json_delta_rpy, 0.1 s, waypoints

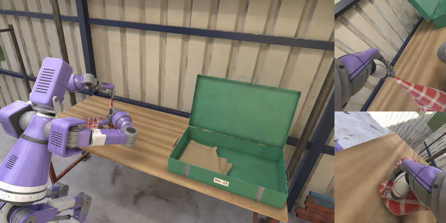R 487 -47 23, 3 0 -100, -12 99 0, 34, tips 15 22 124, 21 70 125, 4 71 125, -12 71 122. L 632 -34 262, 30 -3 -95, -80 54 -27, 0, tips 14 -57 119, 22 -47 124, 4 -49 125, -13 -47 122. Base. Camera -525 -976 947, 81 34 -48, 41 -91 4

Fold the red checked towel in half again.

{"right": {"position": {"x": 0.0, "y": 0.0, "z": 0.5}, "grip": 0.17, "thumb": {"thumb_x": 1.2, "thumb_y": 12.2, "thumb_z": -2.1}, "index": {"index_x": 0.0, "index_y": -7.1, "index_z": -1.0}, "middle": {"middle_x": 0.0, "middle_y": -2.5, "middle_z": -0.5}, "ring": {"ring_x": 0.0, "ring_y": -5.5, "ring_z": 0.0}}, "left": {"position": {"x": 0.2, "y": -0.2, "z": -0.1}, "thumb": {"thumb_x": 6.8, "thumb_y": -26.6, "thumb_z": -18.6}, "index": {"index_x": -3.6, "index_y": 20.9, "index_z": -11.7}, "middle": {"middle_x": 1.4, "middle_y": 11.5, "middle_z": -6.9}, "ring": {"ring_x": 0.0, "ring_y": 0.1, "ring_z": 0.0}}, "base": {"forward": 0.0, "left": -0.5, "turn_left": 0.0}}
